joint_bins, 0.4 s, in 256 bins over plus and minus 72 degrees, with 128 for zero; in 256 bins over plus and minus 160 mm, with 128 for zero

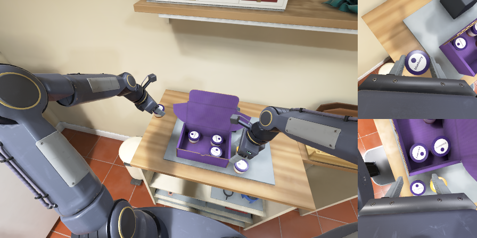R joints -12 18 1 114 -8 47 -62, 402 -116 117, 5 25 -97, 98 -19 0, 70. L joints 20 21 14 101 2 36 -56, 530 234 139, 40 -36 -84, -66 -75 0, 56. Torso joints 471. Base. Camera 48 20 663, 64 16 -75, 24 -97 0

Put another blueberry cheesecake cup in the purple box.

141 131 135 123 128 139 82 163 78 117 99 156 88 104 213 123 128 128 128 128
